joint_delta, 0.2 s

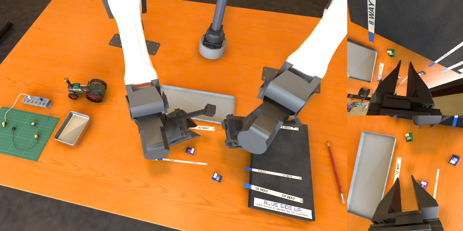R joints 31 41 77 62 60 91, 374 31 42, -25 43 -87, 87 50 -1, 31. L joints 21 13 107 48 77 -46, 374 170 40, 9 -28 -96, 93 37 -2, 21. Camera 651 56 620, -46 -15 -87, -30 95 -1

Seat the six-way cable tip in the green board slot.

R549526464488502555500 L375501514467331324497
